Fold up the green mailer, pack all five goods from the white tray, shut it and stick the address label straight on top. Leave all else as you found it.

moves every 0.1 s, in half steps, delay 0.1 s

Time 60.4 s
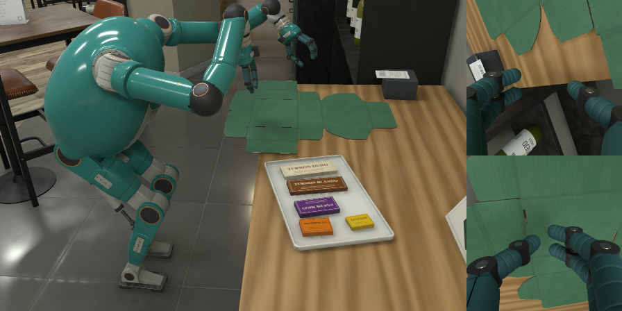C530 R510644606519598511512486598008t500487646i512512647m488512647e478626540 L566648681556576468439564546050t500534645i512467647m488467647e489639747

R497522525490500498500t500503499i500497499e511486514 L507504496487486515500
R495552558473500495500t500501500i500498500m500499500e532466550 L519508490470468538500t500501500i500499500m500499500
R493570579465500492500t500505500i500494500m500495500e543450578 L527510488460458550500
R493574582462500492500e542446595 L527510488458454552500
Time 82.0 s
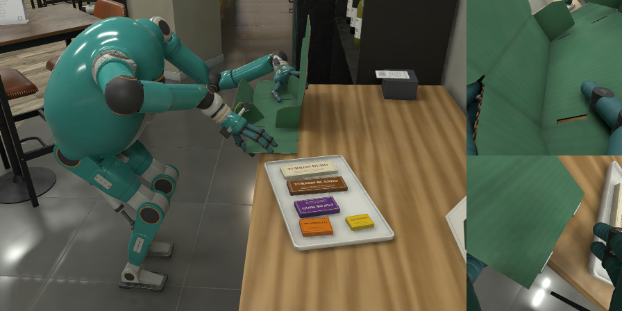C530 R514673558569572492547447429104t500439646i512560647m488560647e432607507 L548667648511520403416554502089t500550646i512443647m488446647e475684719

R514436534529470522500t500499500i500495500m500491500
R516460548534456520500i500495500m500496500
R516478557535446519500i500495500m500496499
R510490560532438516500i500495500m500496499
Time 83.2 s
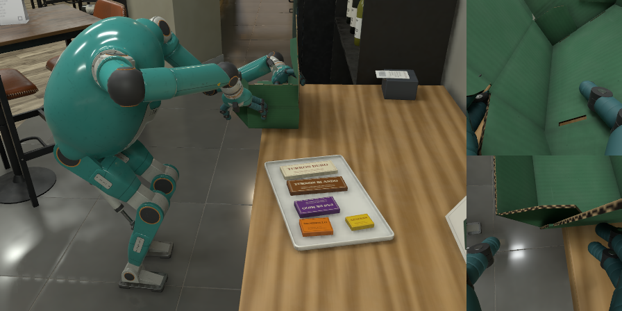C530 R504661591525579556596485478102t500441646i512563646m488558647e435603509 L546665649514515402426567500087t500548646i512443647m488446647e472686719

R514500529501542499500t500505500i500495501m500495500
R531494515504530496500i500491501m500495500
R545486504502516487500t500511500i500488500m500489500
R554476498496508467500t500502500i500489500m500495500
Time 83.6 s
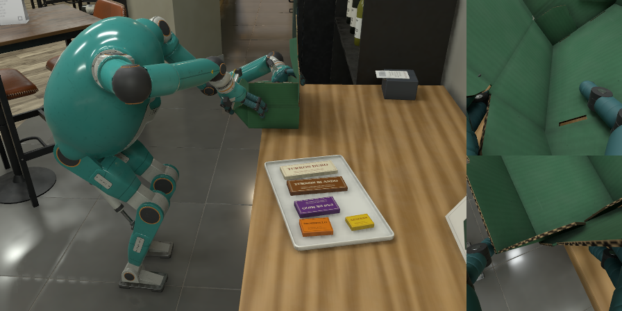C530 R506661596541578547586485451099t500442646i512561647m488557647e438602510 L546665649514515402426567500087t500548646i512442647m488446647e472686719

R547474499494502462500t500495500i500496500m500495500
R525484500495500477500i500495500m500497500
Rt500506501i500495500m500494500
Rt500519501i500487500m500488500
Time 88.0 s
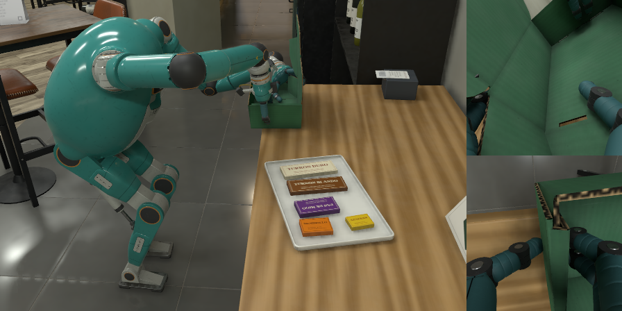C530 R523670596516598512511486598004t500492639i512513643m488514643e469602531 L547665649515516402426568499088t500548646i512440646m488446647e472687720

Rt500512495i500488496m500490497
Rt500513495i500487496m500489497
Rt500513494
Rt500514493i500487495m500489496
Ri500486495m500488496 L508528517507500499500t500509500i500506501m500502500
Rt500515493 L515524553510498516500t500503500i500509501m500506500
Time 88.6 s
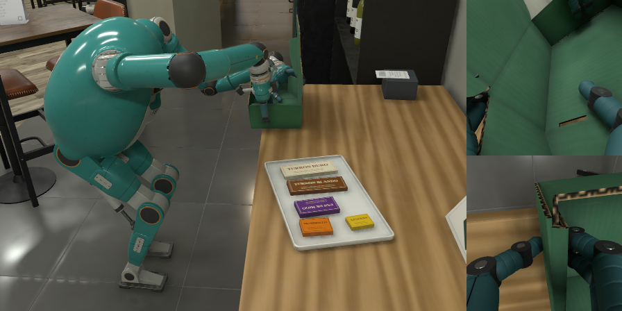C530 R523670596516598512511486598003t500492641i512512645m488514645e469602531 L547665649515516402426568499088t500548646i512440646m488446647e472687720

L518518585511496528500t500496500i500515501m500512500
L520510595511496537500t500484498i500523500m500522499
L520500592511496540500t500483497i500521499m500520498
L518490588511496540500t500482496i500519498m500518498
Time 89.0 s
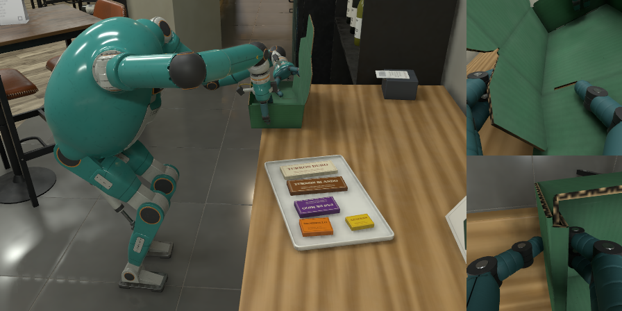C530 R523670597516598512511486598003t500493642i512512645m488514645e469602531 L550668663512524404413550501067t500540647i512455647m488458647e474682728

L507480568522496514500t500507500i500499500m500496500
R500500500 L499502493499500496500m500492501
hold
Rt500516491i500484493m500486494
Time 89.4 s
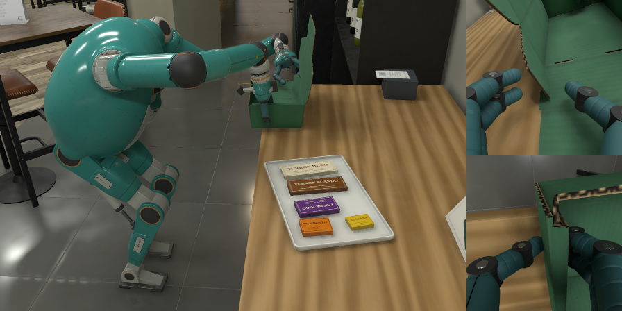C530 R523669597516598512511486598003t500493642i512513646m488514645e469602531 L551666674511532406407538502053t500535645i512465647m488466646e477676734

hold
hold
R499504501 L494478520527500485500
R497504500 L487458535554500467500t500499500i500501500
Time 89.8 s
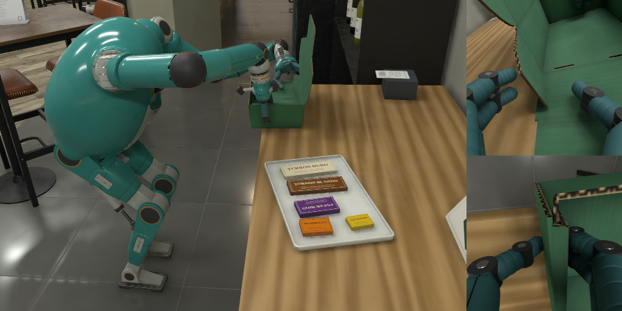C530 R523669597516598512511486598003t500493642i512512646m488514645e469602531 L551667672510529405407538502060t500539645i512463647m488462646e476677732

R497504500 L481450529563500453500t500496500i500503500m500503500
L479456512560502444500
L476456504560504442500
L476456501559506440500t500490498i500508499m500508499
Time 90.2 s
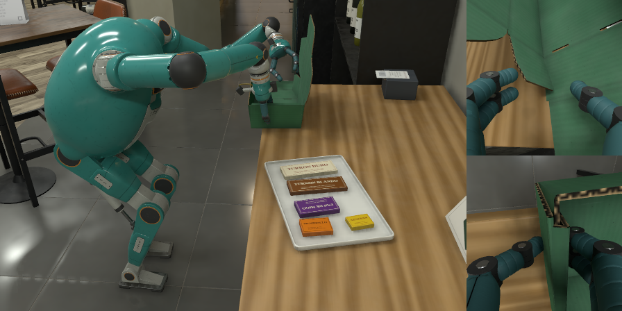C530 R523669597516598512511486598003t500493642i512512646m488514645e469602531 L548659677525560424424561523056t500537645i512464647m488464647e477668744

L475458494555508444500t500495500i500505500m500505500
L476460478547512451500t500496500i500505500m500505500
L484464440529526467500t500497501i500505500m500504500
L489466402510540485500t500496500i500505500m500504500e553482443
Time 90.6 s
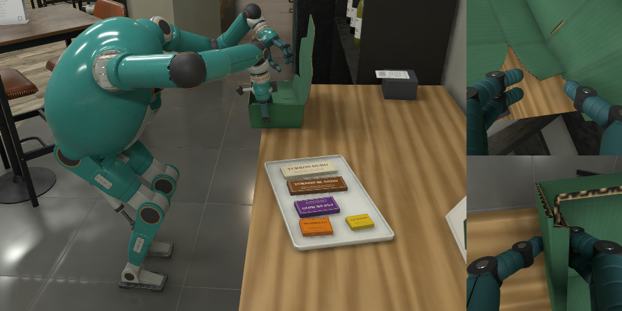C530 R523669597516598512511486598003t500493642i512512646m488514645e469602531 L543650676550570449454571554044t500530645i512470647m488470646e479658750

L491468381501546496500t500496500i500505500m500504500
L489470380500548497500t500495500i500505500m500508500
L489472380500546497500i500505500m500504500
L492476380499540496500t500496500i500505500m500504500
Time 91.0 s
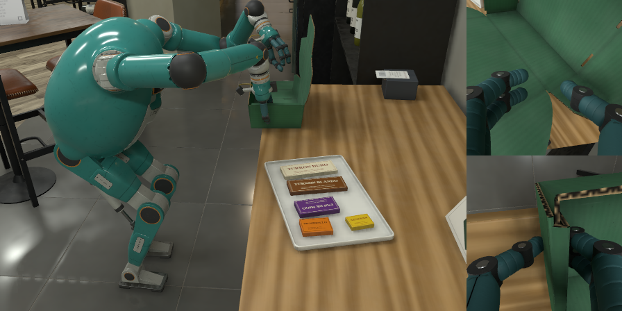C530 R523669597516598512511486598003t500493642i512512646m488514645e469602531 L540643653537570439480571568034t500526645i512476647m488475646e491653735

L492488377496528496500t500496500i500505500m500504500
L495500377494518497500t500496500i500505500
L495506377494514497500t500496500i500505500m500504500
L495506377493512496500t500496500i500505500m500504500
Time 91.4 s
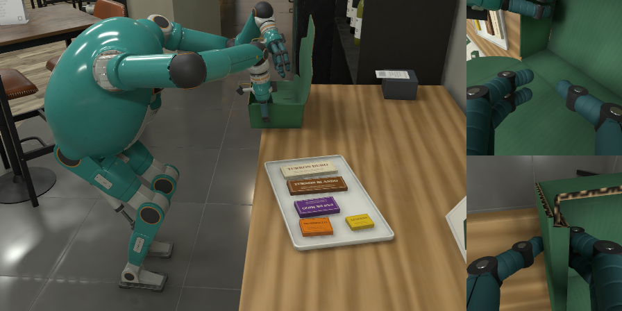C530 R523670597516598512511486598003t500493642i512512646m488514645e469602531 L538640626524568430497572569023t500521645i512481647m488480646e499650716

L495506377492512497500t500496500m500504500
L496510381493512498500t500496500m500504500
L497536408494508497500t500497499i500503499m500502499
L498560441496504499500t500493497i500507498m500506498
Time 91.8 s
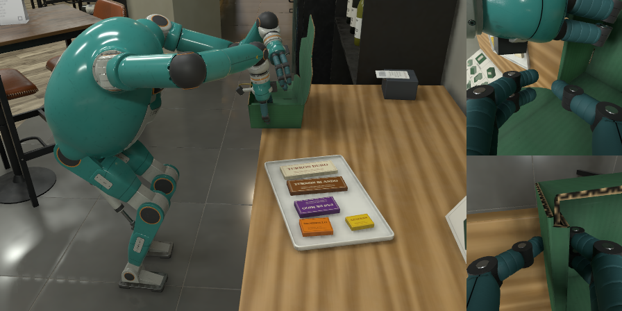C530 R523670597516598512511486598003t500493642i512512646m488514645e469602531 L537641600518564425505575566014t500516645i512486647m488484646e501648697

L500558477497502500500t500499500i500501500m500501500
L503542503t500497499i500502499m500502500
L503534514t500503502i500497501m500499501
L503540514
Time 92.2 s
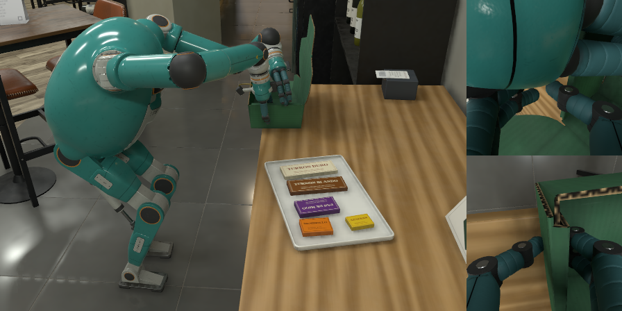C530 R523669597516598512511486598003t500493642i512512646m488514645e469602531 L537651592517562423508577564003t500508642i512489646m488487646e499653693

L503534511t500513506
Lt500519508m500500501
Lt500524509
Lt500527510
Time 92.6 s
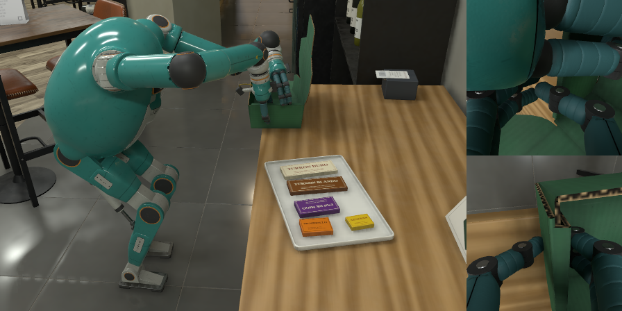C530 R523670597516598512511486598003t500493642i512513646m488514645e469602531 L537653593517561423509577563000t500499639i512487646m488487646e498655695

Lt500530510
L503528506t500533510
Lt500535510
Lt500536509
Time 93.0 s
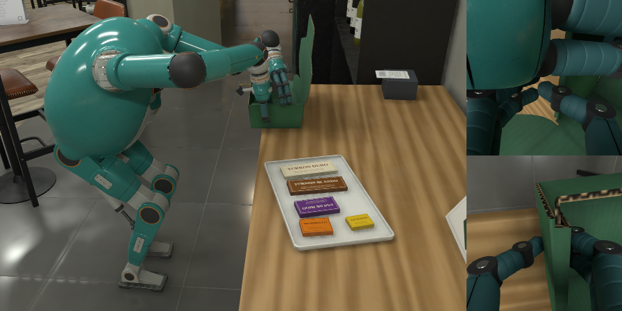C530 R523670597516598512511486598003t500493642i512513646m488514645e469602531 L537652593517561423509577563000t500502641i512487646m488487647e498655695

L503540506t500538509
Rt500513494i500487495m500489496 L503546503t500539508
Rt500505498i500495498m500496499 L503548503t500541507
Rt500499500i500501500m500501500 Lt500542507
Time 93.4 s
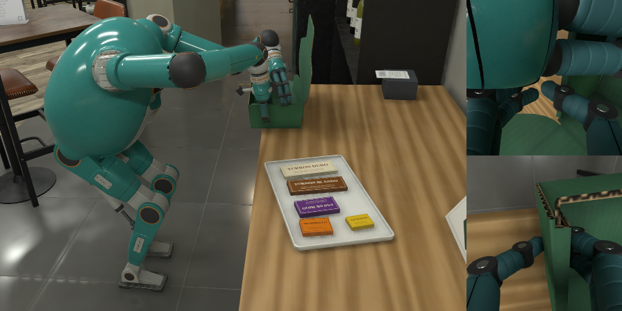C530 R523670597516598512511486598003t500493641i512513646m488514645e469602531 L537652593518561422509577563001t500505642i512487646m488487647e498655695

R500504500501500501500t500498500i500502500m500502500 L503550503t500542507
Rt500497500i500502500m500502500 Lt500542507
Lt500542507
hold
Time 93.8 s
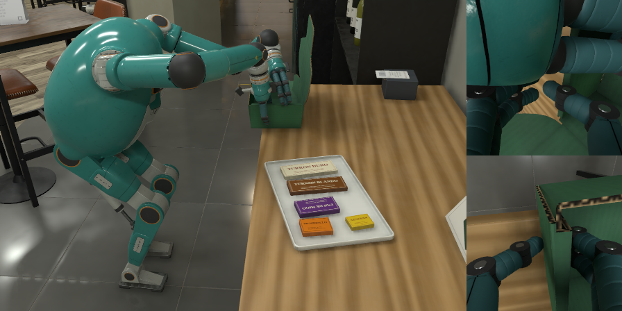C530 R522670597516598512512486598008t500490642i512515646m488517646e469602531 L537651593518561423510577563003t500507643i512487646m488487647e499655695

Lt500543507
Rt500497501i500501500
Rt500494502i500502500 Lt500544507
Rt500493503 Lt500544506
Rm500501500
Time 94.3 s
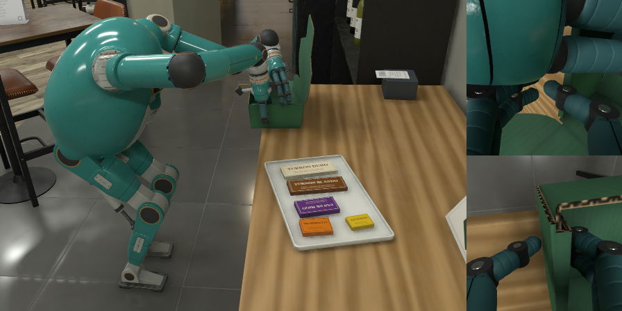C530 R522670597516598512512486598012t500487643i512517646m488517646e469602531 L537651593518561423510577563004t500508644i512487646m488487647e499655694

hold
hold
Rt500503501i500495500m500496501 L504544504
L504530504
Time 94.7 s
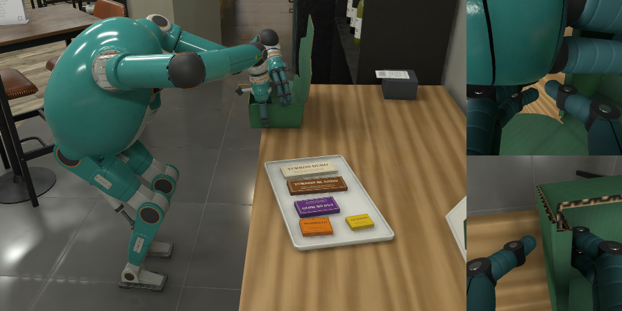C530 R522670597516598512512486598018t500482645i512518647m488518646e469602531 L537651593518561423510577563005t500509644i512487646m488487647e499654694

Rt500504500i500495500m500496500 L504508504t500541505
Rt500505500i500501500m500501500 L505486511
Rt500505500i500501500m500501499 L504456535507500502500t500532503
Rt500496500m500498499 L500438561514504500500t500521501
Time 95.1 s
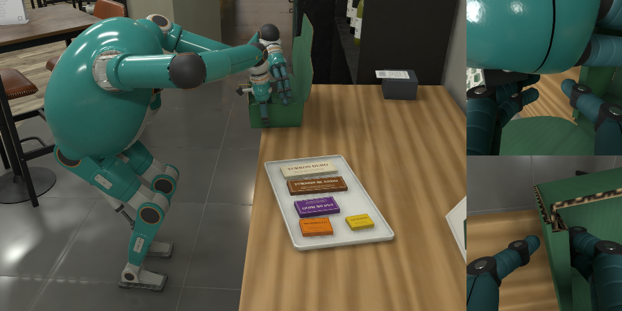C530 R522670597516598513511485598013t500488645i512516647m488520648e469602531 L537646593517563424508576564029t500533650i512487646m488487647e500651693

Rm500494498 L493446590525512498500t500506500
Rt500493500i500501500 L483466611537518498500t500480498
Rt500487500i500508500m500504499 L481482621542520498500t500470496
Rt500493500i500504500m500501499 L480486623544522496500t500473496e507440562
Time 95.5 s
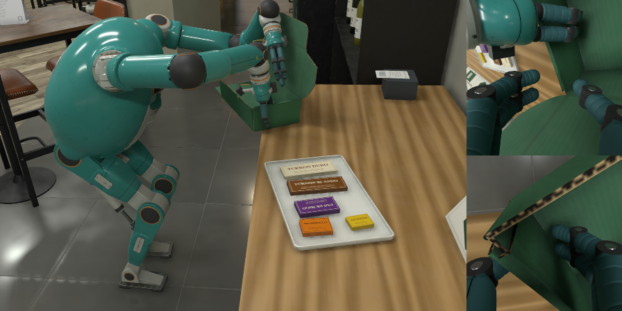C530 R522670597515598512511486598018t500482646i512517647m488518647e469602531 L534637614512577438517560578032t500536650i512487646m488487647e504640701

Rt500490500i500511500m500510500 L474494623540520495500e502436579
Rt500498499i500504499m500505500 L467502621534520495500e490438599
Rt500491500i500511500m500512501 L463512620528520495500e477446611
Rt500486500i500516500m500517500 L461518618524520496500t500499499e467456610
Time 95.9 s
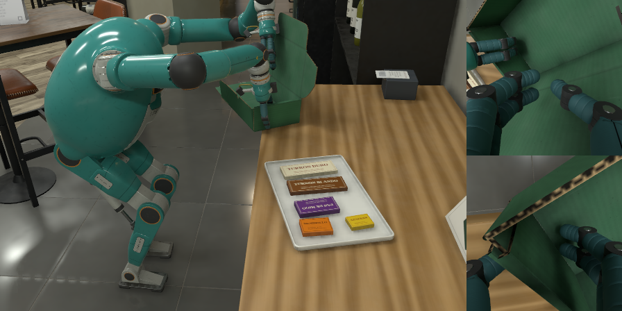C530 R523670597516598512512486598035t500472645i512525647m488525646e469602531 L528637640508591459531536588012t500515646i512487646m488487647e504628718

Rm500515500 L459522618523518498500e459462604
R501500501t500499500i500502500m500502500 L460520611523516498500e458474588
R500496508493500504500t500496500i500505500m500505500 L475512569514512497500e471484553
R501494516487500510500t500496500i500505500m500504500 L491506525e488496520
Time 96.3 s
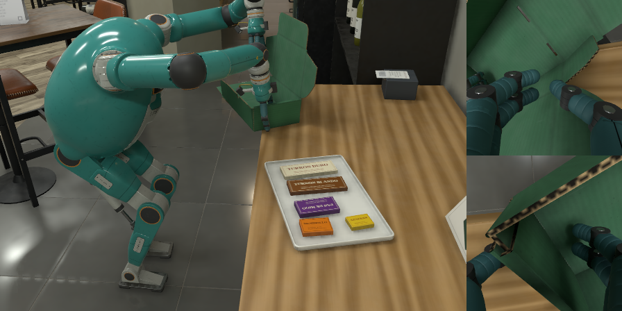C530 R523670597515598512512486598058t500462646i512537647m488537647e469602531 L520642664507596473543521588011t500515645i512487646m488487647e495620740

R504496518484500512500t500486500i500514500m500514500
R504496518483500511500t500497500i500503500m500503500
R504494518484500510500t500492500i500508500m500508500
R503498517486500511500t500486500i500513500m500513500
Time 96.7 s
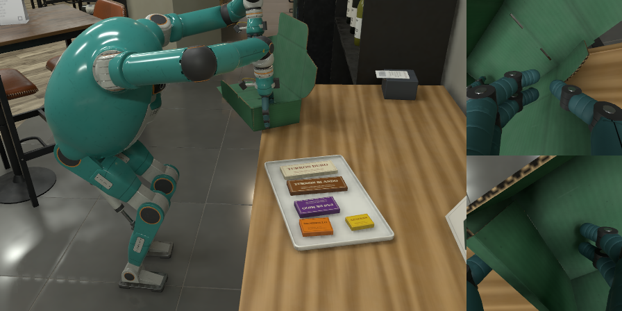C530 R523669600507600500512499599075t500453646i512546647m488546647e475601539 L519642665507596474544521587011t500515645i512487646m488487647e494620743

R501524510490500507500t500484500i500517500m500517500
R501546504t500487499i500513499
R500536500t500492499
R497524497
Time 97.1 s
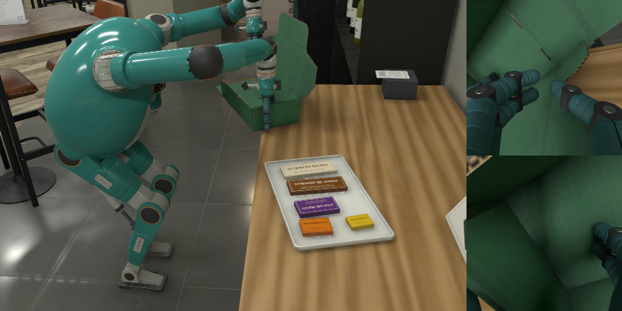C530 R523672602504600496512504599107t500437646i512560647m488562647e479602545 L519642665507596474544520587011t500515645i512487646m488487647e494620743

Rt500499500i500503500
Rt500501500i500503500
Ri500504500
Ri500504501m500501499
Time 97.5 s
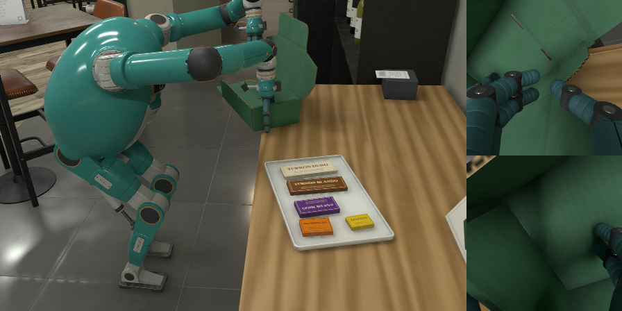C530 R523673602504600498512502599109t500435645i512561646m488563647e478603544 L519642665507596474544520587011t500515645i512487646m488487647e494620743

Ri500505501
hold
L503500500
Ri500506500 L504500501
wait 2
R499520501i500507499
hold
Ri500508499 L486500486503482497500t500499500e503484494
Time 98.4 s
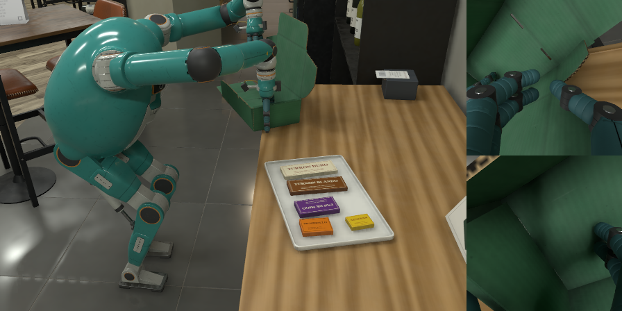C530 R523673602504600498512501599109t500436645i512562647m488563646e478603544 L519642665507596474544520587011t500515645i512487646m488487647e494620743

L454500458506452492500e507450482
L432500438507434490500m500501499e516424459
Ri500508499 L426500432507428487500m500501500e522416431
Ri500508499 L426500432507426487500e523406408
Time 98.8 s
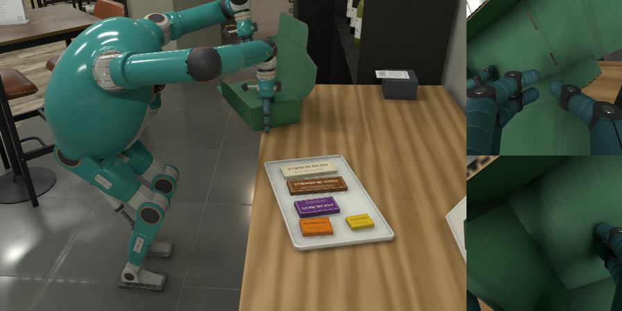C530 R523673602504600498512501599110t500436645i512562647m488563646e478603544 L511642658518597481518515597010t500514645i512487646m488487647e496610738

Ri500509499 L425502434506426489500t500498500i500501500m500502500e512394386
L425500431506424489500t500495498i500504499m500504498e497386361
L427514437507432490500t500500501i500501500m500500499e490414357
Ri500509498 L434548452504456493500m500499500e496468384
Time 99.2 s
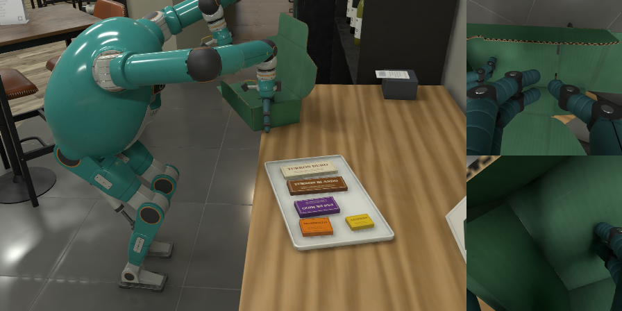C530 R523673602503600498512501599110t500436645i512562647m488563646e478603544 L495642643532595501466511593006t500512645i512488646m488489646e498588714

Ri500509498 L451584472500480497500t500502501m500498501
L480606491
L506604503499498501500
R499516501 L522580509
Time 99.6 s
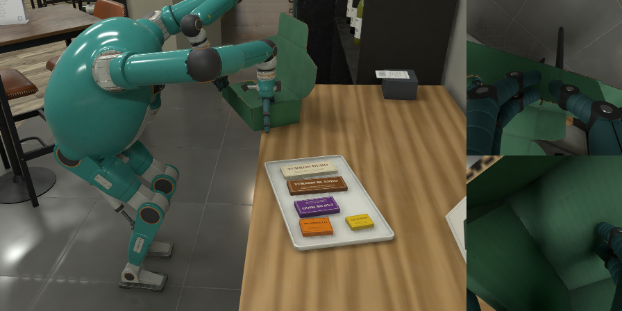C530 R523673602504600498512501599111t500436645i512565646m488563646e478603544 L484658637535593510447510585008t500513646i512489646m488488646e500589694

R500512500 L531552512499502501500
R504512499i500500501m500500501 L532524516500508500500
R510512499i500498500m500499501 L531506517500514500500
R511512497i500495501 L531500517500516500500
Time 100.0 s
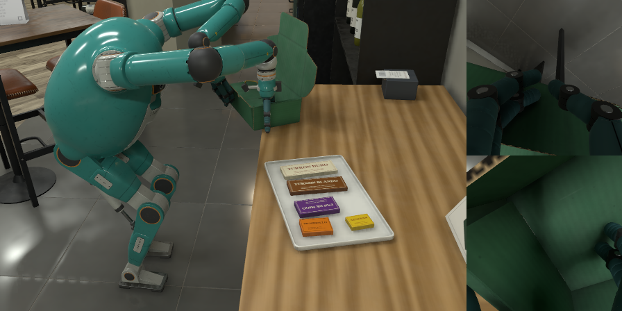C530 R524673602504600497512502599115t500436645i512572645m488565646e479603544 L489670639534593510449510585007t500513646i512489646m488489646e503597697

R511512497i500493501 L531500517500516500500m500497501
R510512496i500493502m500497502 L532500516500516500500
R510512496i500492502 L534500515500516500500m500496501
R510512496i500491502m500497502 L534500515500516500500m500495502
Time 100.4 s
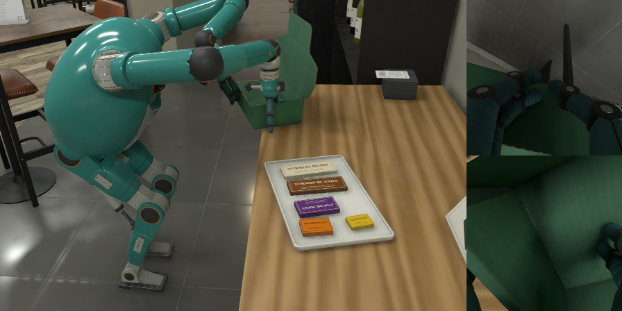C530 R527673602504600497512502599114t500436645i512570645m488565646e479604546 L495670643535593505460510591006t500513646i512489646m488491646e503598706

R510512496i500491502m500497501 L534500515500516500500m500494502
R509514494i500491502m500497501e505498511 L534498515500516500500m500493502
R509514494 L535498513500516500500m500493502
R509514494i500491502 L537500512500516500500m500493502
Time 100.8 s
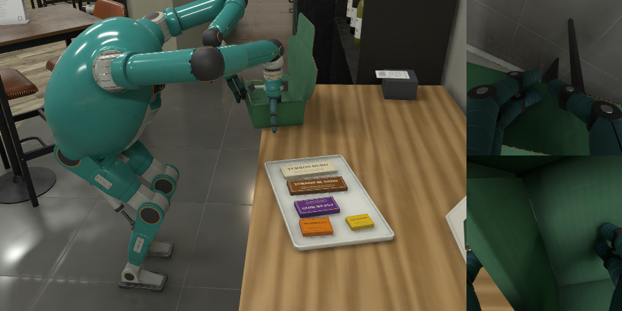C530 R529673602504600497513502599112t500436645i512566646m488563647e480604547 L501670646536593501471510595006t500513646i512489646m488491646e502599714

R509514494 L535500510500516500500m500493502
R510514496i500491502 L535498510500516500500m500492502
R507514496 L531498509500512500500
Ri500492502 L521498505500506500500m500492502
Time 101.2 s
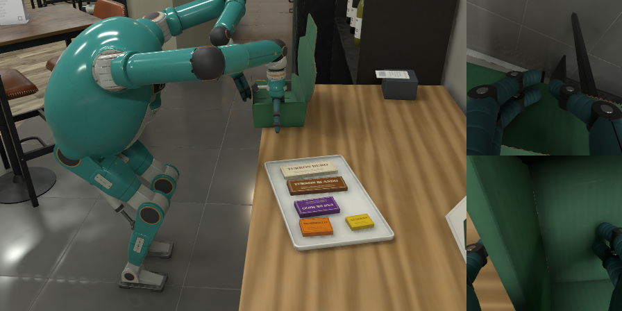C530 R532673601504600497513502599109t500436645i512564646m488561647e481604548 L507670648535593497483510598007t500513646i512489646m488489646e500600721

Rm500501499 L503486500
Ri500493502m500502499 L479452498m500493502
L466418499m500496502
L473398501m500503500
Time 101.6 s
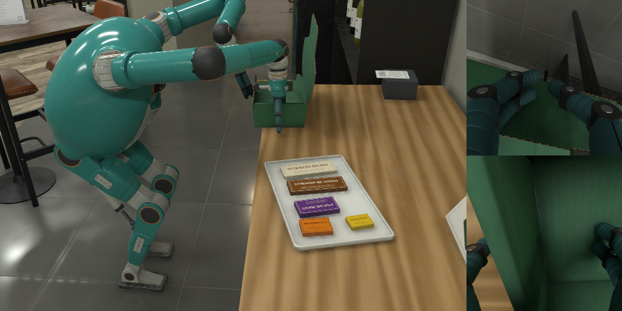C530 R533673601504600497513502599109t500436645i512563646m488561647e481604548 L507666649535593495486510598010t500513646i512489646m488483648e499598723

Rm500501500 L489408500m500506498
Rm500501500 L497448500
hold
Ri500493503 L503500500
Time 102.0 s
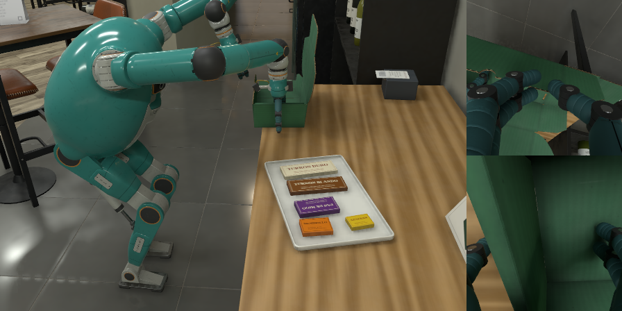C530 R533673601504600497513502599110t500436645i512563646m488563647e481604548 L504648649536593496486510598008t500513645i512489646m488487647e496589725

hold
R497516497 L503504511500512503500t500501500i500499500
R497522497 L508512540498542510500
R496524499i500493502 L513518562498568516500
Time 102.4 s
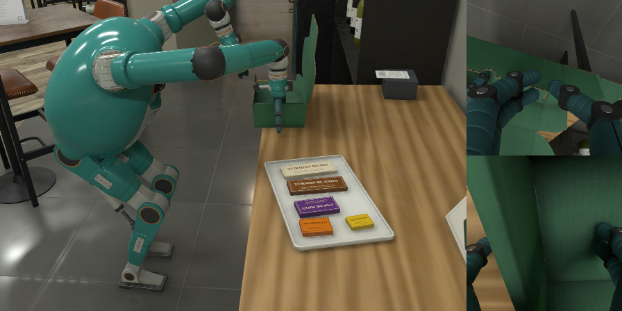C530 R533673601504600498513502599110t500436645i512564647m488563647e481604548 L504649650535594495489510599008t500513645i512488646m488487646e495589726

L514520572498576518500e447536612
L514520572500578517500t500501500i500499500m500499500e443528597
L514520570498578516500e449526574
L517534561498574513500
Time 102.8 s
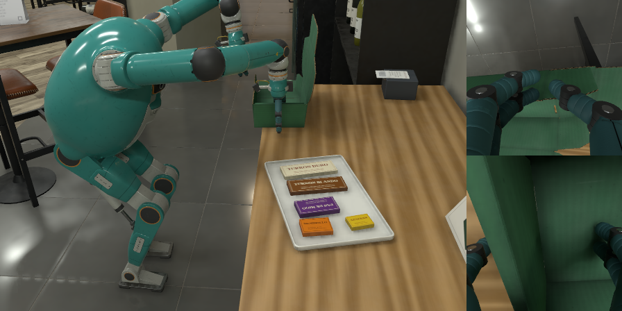C530 R533673601504600499513501599110t500436645i512563647m488563647e481604547 L506652664516597480539513591010t500514646i512488646m488487646e485597749

L522568546497560506500
Ri500494501 L535580527496542499500
L555546508497518500500
Ri500495501 L571510493500498503500
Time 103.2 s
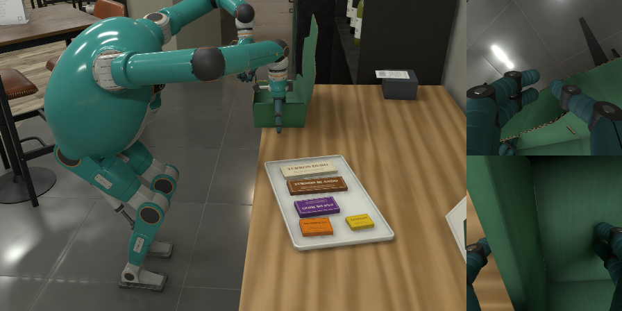C530 R533673601504600499513501599110t500436645i512563647m488563647e481604547 L510664674501596473573518566011t500515646i512487646m488487646e480604757

R497522497i500495502 L575494480501486507500e539500457
L568494467501482510500
L557494453501482510500m500501500
L541496438501480510500
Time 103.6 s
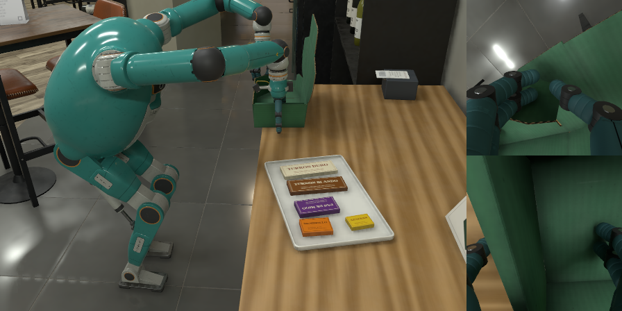C530 R533673601504600499513501599110t500436645i512563646m488563647e481604548 L525665670497596473568521570011t500514645i512487646m488486647e488606749

L518498427507476507500
L497500422508472506500
Ri500496503 L479502426510470507500e528490437
L474504442510474507500e519486448
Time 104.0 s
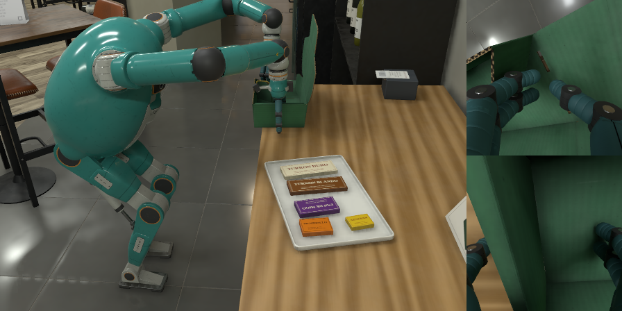C530 R533673601504600499512501599110t500436645i512563646m488563647e481604548 L529664656495597476554523581010t500514645i512488646m488487646e497607735

L484504469506486503500i500498501
hold
Ri500495502
L511500517499506499500
